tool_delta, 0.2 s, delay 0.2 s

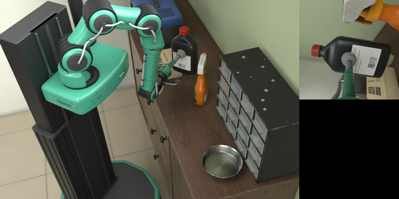R 61 993 1291, 53 1 85, 20 97 -15, 0. Camera 1185, -6 70 71, 100 8 0

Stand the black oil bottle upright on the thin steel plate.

R498506586494525501500
